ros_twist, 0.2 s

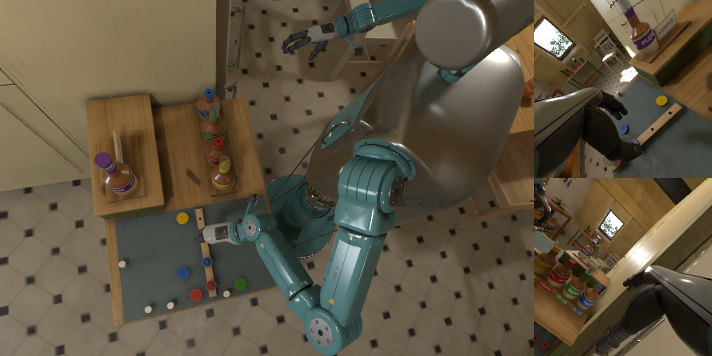R 354 -201 311, 33 34 -88, 62 63 48, 96, tips 15 -12 123, 21 106 124, 4 106 125. L 239 421 186, 1 -1 -100, -74 -67 0, 58, tips 15 -10 124, 24 -83 125, 7 -83 125. Base. Camera 165 535 1194, 4 -33 -94, -83 -54 15

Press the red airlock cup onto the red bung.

right_twist: {linear: {x: 0.000, y: 0.000, z: 0.000}, angular: {x: 0.00, y: 0.00, z: 0.00}}
right_gripper: {position: 0.096}
right_thumb: {thumb_x: 0.000, thumb_y: 0.000, thumb_z: 0.000}
right_index: {index_x: 0.000, index_y: 0.000, index_z: 0.000}
right_middle: {middle_x: 0.000, middle_y: 0.000, middle_z: 0.000}
left_twist: {linear: {x: -0.105, y: 0.188, z: -0.065}, angular: {x: 0.01, y: 0.03, z: 0.36}}
left_gripper: {position: 0.058}
left_thumb: {thumb_x: 0.000, thumb_y: 0.000, thumb_z: 0.000}
left_index: {index_x: 0.000, index_y: 0.000, index_z: 0.000}
left_middle: {middle_x: 0.000, middle_y: 0.000, middle_z: 0.000}
cmd_vel: {linear: {x: 0.000, y: 0.000}, angular: {z: 0.00}}
